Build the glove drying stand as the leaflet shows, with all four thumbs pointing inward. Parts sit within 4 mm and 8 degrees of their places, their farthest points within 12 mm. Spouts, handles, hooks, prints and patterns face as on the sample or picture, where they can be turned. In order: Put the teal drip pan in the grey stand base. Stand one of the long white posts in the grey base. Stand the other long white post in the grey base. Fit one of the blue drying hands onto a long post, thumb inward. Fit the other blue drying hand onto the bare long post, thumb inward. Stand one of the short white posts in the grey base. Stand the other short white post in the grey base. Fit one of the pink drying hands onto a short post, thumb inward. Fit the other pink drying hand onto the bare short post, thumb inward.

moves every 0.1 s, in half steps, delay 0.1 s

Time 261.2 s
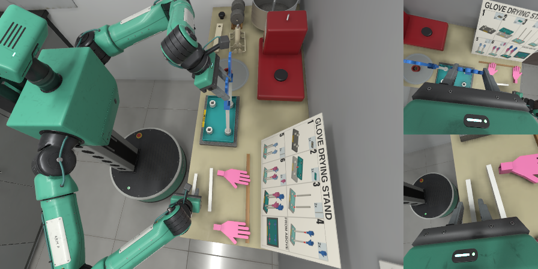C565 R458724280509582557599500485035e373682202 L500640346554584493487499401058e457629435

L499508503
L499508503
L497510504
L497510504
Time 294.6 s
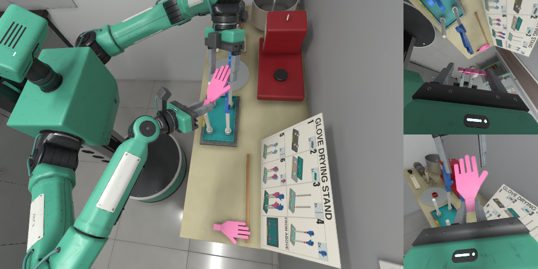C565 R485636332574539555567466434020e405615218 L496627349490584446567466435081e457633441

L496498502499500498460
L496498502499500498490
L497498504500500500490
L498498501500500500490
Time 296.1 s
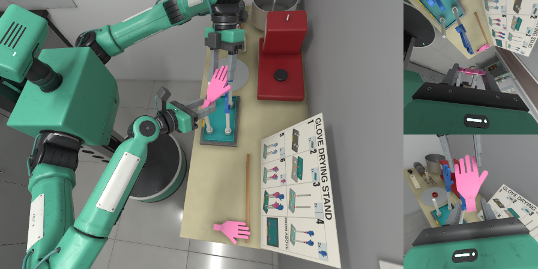C565 R485636332574539555567466434047e405616217 L496627349490584446567465434058e457633441

R483512468501506506500 L512502526503506489500
R480528447500510509500 L501506536508514477500
R483550427500514513500e455530463 L487510548515522465500
R488566415501518518500e452534462 L476516561522528456500
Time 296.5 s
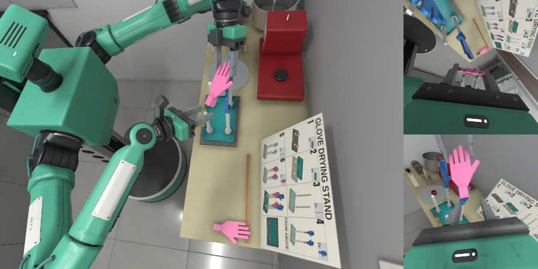C565 R482640325574542552566469431047e400619213 L498628354495586449560462430058e456633444

R491576412502520520500e453540464 L471524568526532452500
R493582411502522521500e455542467 L467530570530534450500
R494584413501524522496e460540472 L467536570533534452500
R495584414501526522500e465538478 L468540567535532456500
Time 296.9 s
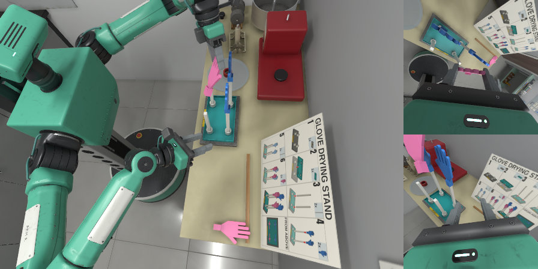C565 R481656306575551542559479422047e389627205 L493633368517592465528461412058e452633458

R496586413501528522500e466534480 L470544562536530458500
R497586415502530521500e471530484 L470546557537526459500
R497584415502532521500 L474546548534522466500
R495586416502532521500 L480544538527516474500
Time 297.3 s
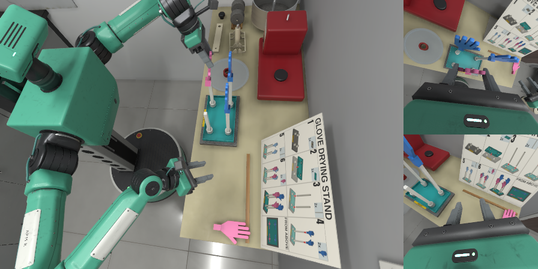C565 R480675287572563528544489411043e381635200 L486643381542589483497483401058e445635471

R496586418502534521500 L487538525518510483500
R496586418502538521500 L491528514509506491500
R496586418503538519500e496516497 L494516506504502495500
R496586420504538516500e499512498
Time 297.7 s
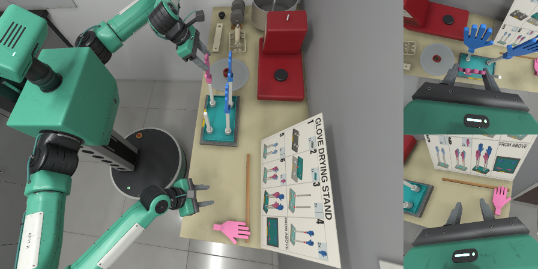C565 R480694268566574512521497402043e377641198 L484651387553584492487499401058e442638477

R498582424503536514500
R499580428501532511500
R503572439501524506500
R505560454500514504500
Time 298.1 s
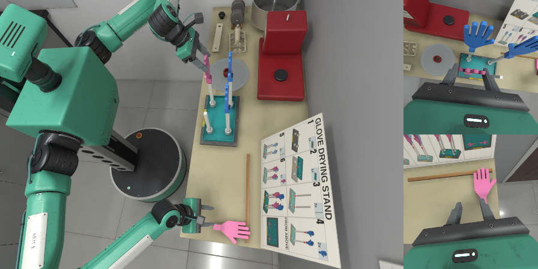C565 R480713251559581498495501400043e376645198 L483652387554584493487500401058e442638477

R505544472499506503500
R505528488500502500500
R503514496
hold
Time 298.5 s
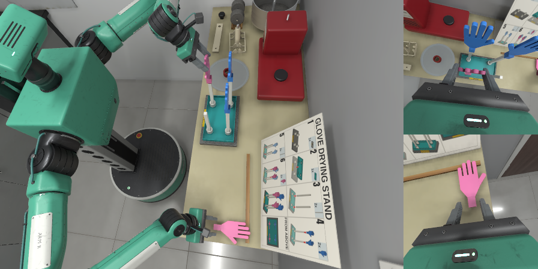C565 R482724244557582494488501401043e378647198 L483652387554584493487500401058e442638477

hold
hold
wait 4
L499502503
L499506503
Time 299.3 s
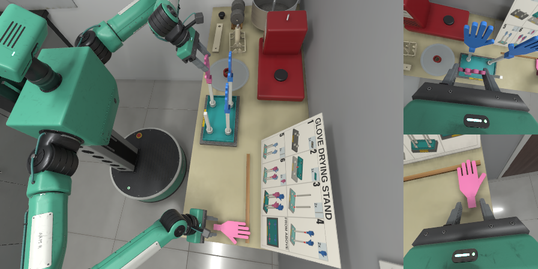C565 R482724244557582494488501401043e378647198 L483652387554584493487500401058e442638477

L499508503
L498508501
L498506501
L498506501
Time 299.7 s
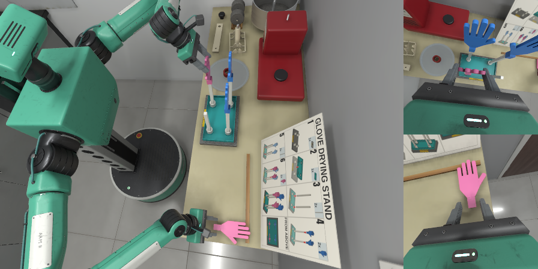C565 R482724244557582494488501401043e378647198 L484654387554584493487500401058e442639477

L499508503
L497510504498500501500
L497510504
L496510502
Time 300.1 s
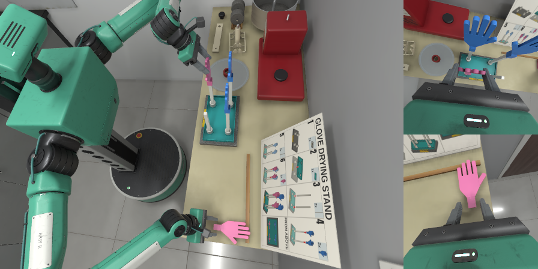C565 R482724244557582494488501401043e378647198 L484656387554584492487499401058e442640478

L498514501
L498516501501500502500
L496516502
L496518502
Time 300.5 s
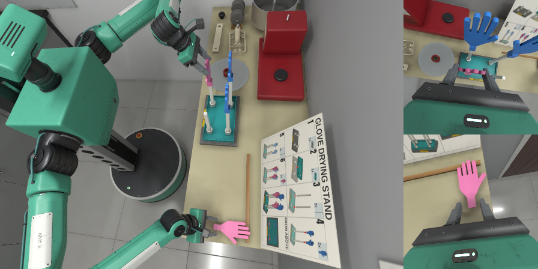C565 R482724244557582494488501401043e378647198 L483658387554584493487500401058e442641478

L497520504
L499520503
L499518503
L498518501
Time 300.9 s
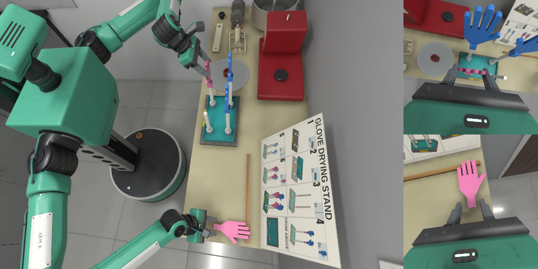C565 R482724244557582494488501401043e378647198 L483660387554584492487499401058e441642479

L496518502
L496518502
L499524503
L501500502501500502500
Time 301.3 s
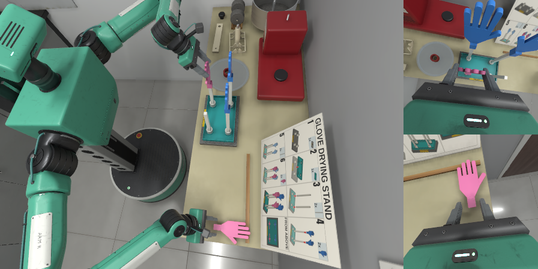C565 R482724244557582494488502401043e378647198 L483661387555583493487500401058e441643479

hold
hold
hold
hold
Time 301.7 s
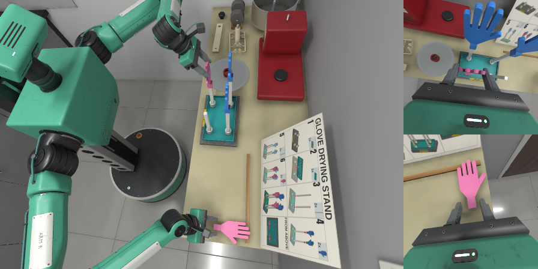C565 R482724244557582494488501401043e378648198 L483661387554584493487500401058e442642478

hold
R503508501 L499500503499500503523
R507518501
R511524499
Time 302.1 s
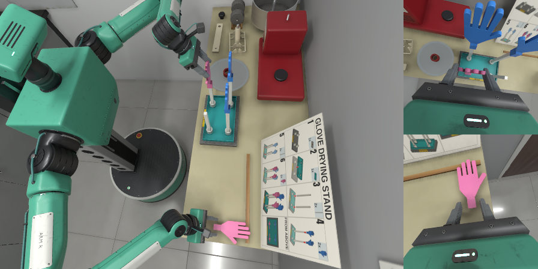C565 R483726244557582494488501401043e379648198 L483661387554584493487500401081e442643478

R511522499
R504518500
R501512502
hold
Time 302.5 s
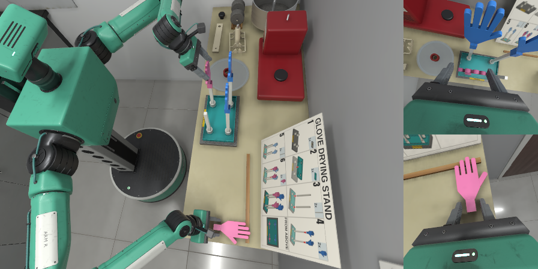C565 R485730243557582494488501401043e381649199 L483661387553584493487499401081e442643478

R496500502
hold
R498498501499500498460
R498498501499500498460
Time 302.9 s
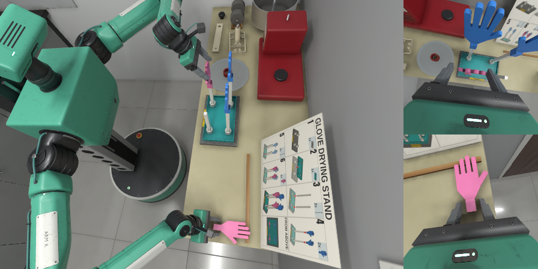C565 R484731243557582494488501401043e382649199 L483661387553584493487499401081e442643478

R498498501498500501465
hold
hold
hold
R497486504502498499500 L491488500
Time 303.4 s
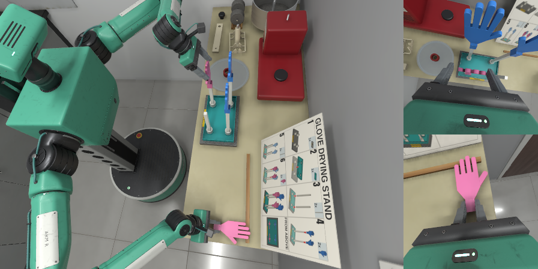C565 R484731243557582493488501401021e382649199 L483661387553584493487499401081e442643478

R499472507504494500500 L485474497499502498500
R498456517509482500500 L477452487497510499500
R497446529514468501500 L471434472496518500500
R499442539520456498500 L472424449491530500500
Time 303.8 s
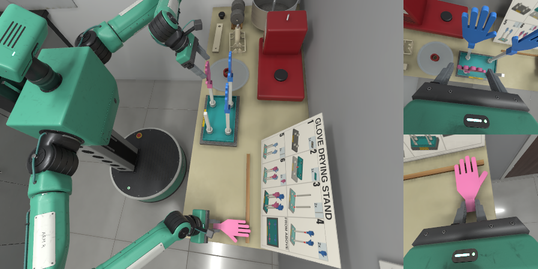C565 R484725246558582503498505400021e377647198 L480654385553584489482498402081e442638477

R500442546525448496500 L475426429488542499500
R499442548525446491500e485494497 L482438416487548498500
R497444549526446488500e496496500 L485450410484550495500
R495444550526446486500 L490466405482552492500
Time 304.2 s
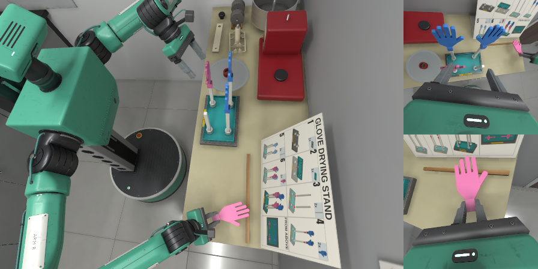C565 R484714254554577533530519407020e373646197 L476641371548582470457492410081e445635471

R496442552527446483500 L492478405480552488500
R495440553526448481500 L494488401481552485500
R494438551528450480500 L497496402479550482500
R493438549531450477500 L497504402478548480500
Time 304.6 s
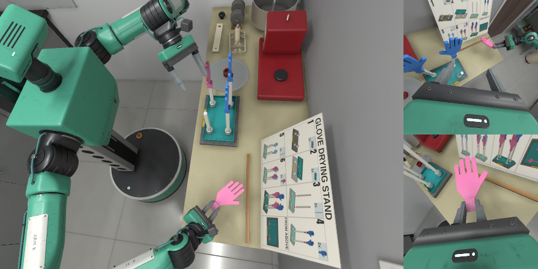C565 R484702264542562566566529430020e374648197 L475635350537573443425487435081e451641462

R493438549532452476500 L497510402477544478500e523554454
R493438549532454476500 L499514405476540477500
R491436550532456476500 L500516411477534478500
R492436548536458474500 L498516426482526483500
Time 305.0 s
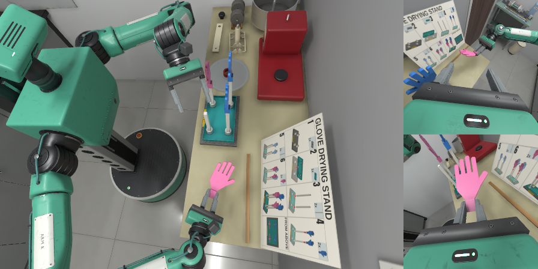C565 R482687276520535591592526470020e384653200 L475638325523555420405493468081e457655448

R491436546538460473500 L498512442487518484500
R491438541537464476500e559518525 L500508462492510489500
R491442539536468478500 L500506479495506496500
R493450533531474481500 L498502492
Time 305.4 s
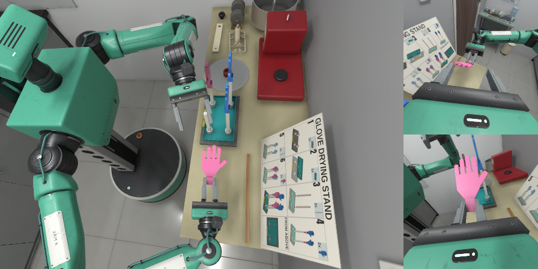C565 R481676283499511599599514499020e392657203 L475640314518546413402500480081e458660443

R495462528525480487500
R496474518516488491500
R495484512511494494500
hold
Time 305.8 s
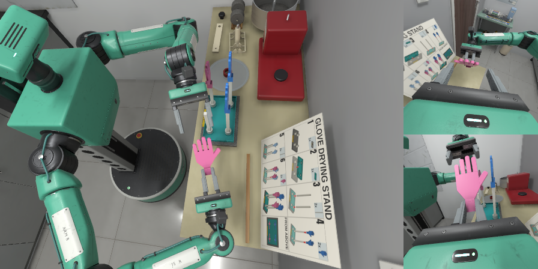C565 R480667289484492598599501517020e401661208 L475641313517546413402500481081e458661441

R497496504
hold
hold
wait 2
L500504491
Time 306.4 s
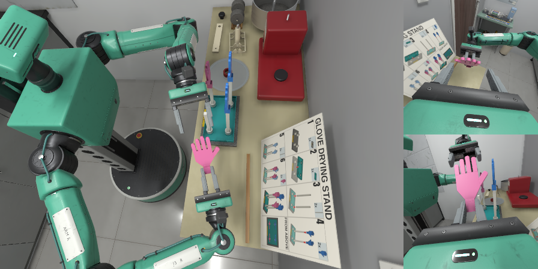C565 R480667289483491598599500517020e401661208 L475641313517546413402500481081e458661441

L503510476
L506516460499502498500
L505516454
L506516460497502499500
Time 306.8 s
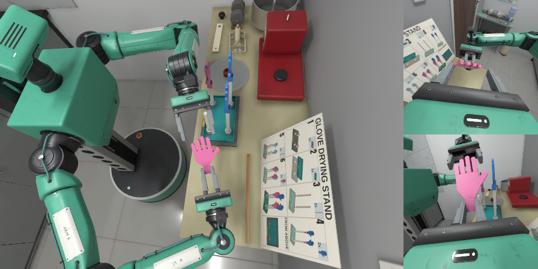C565 R480667289483491598599500517020e401661208 L477644305516545412402501482081e459662435

L503514471
L500510487
L499504498
L497502504
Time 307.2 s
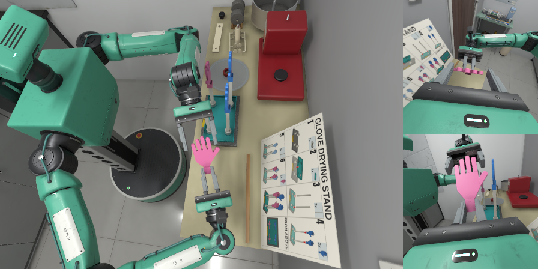C565 R480667289483491598599500517020e401661208 L478646301516545412402500482081e460663432

L497500504
L499498503500500500460
L499498503500500500460
L496498502500500500460
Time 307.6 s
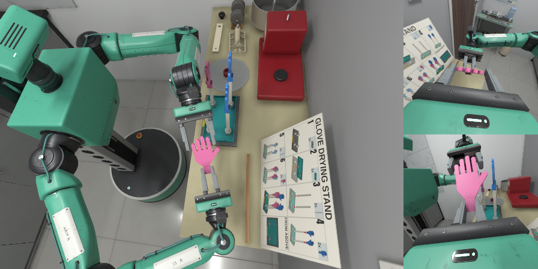C565 R480667289483491598599500517020e401661208 L478647301516545412402500482060e459664432

L496498502500500500490
L497498504500500500490
L497498504500500500490
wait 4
R499498503500500500527
hold
